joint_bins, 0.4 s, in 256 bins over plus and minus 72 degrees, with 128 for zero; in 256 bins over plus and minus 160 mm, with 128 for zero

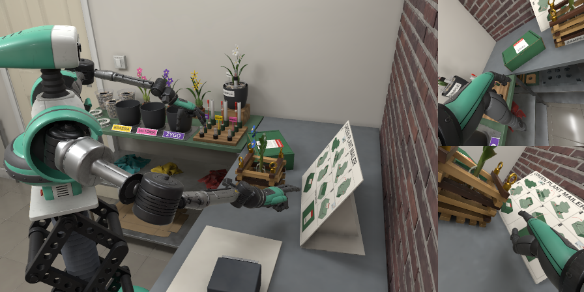R joints 76 58 -102 87 17 -17 74, 614 -267 899, 34 8 -94, 91 22 35, 56, tips 24 77 99, 27 143 97, 4 153 102, -9 33 67, -20 34 62. L joints 109 77 -118 112 66 -40 34, 514 307 1010, 9 -2 -100, -97 22 -9, 96, tips 15 12 123, 24 -106 124, 6 -106 126, -10 -41 66, -21 -39 60. Torso joints 330. Base. Camera 79 -1114 1650, 33 83 -45, 92 -39 -4

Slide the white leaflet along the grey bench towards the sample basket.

128 129 128 129 128 128 128 151 128 128 128 128 128 128 128 128 128 128 128 128 128 128 128 128 128 128 129 127 127 129 254 128 128 128 128 128 128 128 128 128 128 128 128 128 128 128 128 162 162 126
